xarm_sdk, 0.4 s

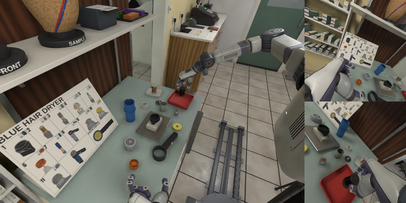R 539 -380 109, 0 0 -100, 94 35 0, 16, tips 15 26 124, 15 70 125, 7 45 63, -10 42 56, -22 41 51. L 449 277 233, 30 -81 -50, -94 -35 0, 52, tips 15 -1 124, 15 -92 125, 6 -43 75, -10 -40 66, -22 -39 59. Base. Camera 364 458 688, 32 -70 -64, -90 -44 3
right.set_servo_cartesian([539.0, -380.1, 109.1, 179.8, -0.1, 110.2])
right.set_gripper_position(143)
right.move_thumb(14.9, 26.1, 124.0)
right.move_index(15.0, 69.5, 125.0)
right.move_middle(6.7, 45.1, 63.0)
right.move_ring(-10.3, 42.2, 56.1)
right.move_little(-21.6, 41.4, 51.3)
left.set_servo_cartesian([449.2, 277.4, 232.6, 179.9, -60.2, -69.6])
left.set_gripper_position(457)
left.move_thumb(14.8, -1.3, 124.0)
left.move_index(15.3, -92.4, 125.1)
left.move_middle(6.5, -43.4, 74.7)
left.move_ring(-9.8, -40.2, 65.7)
left.move_little(-21.5, -38.8, 59.5)
base.move(0.0, 0.0, 0.0)

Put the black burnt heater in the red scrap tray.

right.set_servo_cartesian([535.6, -380.7, 80.8, 180.1, 0.4, 110.2])
right.set_gripper_position(11)
right.move_thumb(16.1, 41.6, 120.2)
right.move_index(17.3, 54.3, 121.3)
right.move_middle(6.8, 45.1, 63.0)
right.move_ring(-10.6, 42.4, 55.9)
right.move_little(-21.1, 41.4, 51.1)
left.set_servo_cartesian([449.1, 277.4, 232.7, 179.9, -60.2, -69.7])
left.set_gripper_position(462)
left.move_thumb(14.8, -1.2, 124.0)
left.move_middle(5.6, -43.4, 74.0)
left.move_ring(-9.8, -41.0, 65.0)
left.move_little(-21.3, -38.8, 59.5)
base.move(0.0, -0.2, 0.0)
